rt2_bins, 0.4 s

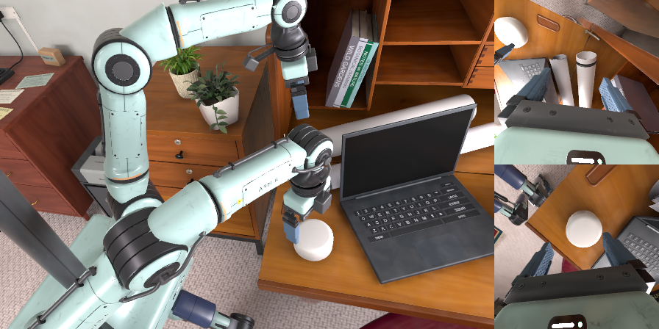R 293 258 116, 0 -1 -100, 39 92 0, 94. L 230 479 279, 10 14 -99, -31 95 10, 94. Camera 365 -129 726, -31 62 -73, 94 32 -12

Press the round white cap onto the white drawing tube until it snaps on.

0 126 136 111 127 128 120 0 175 172 91 147 118 149 0
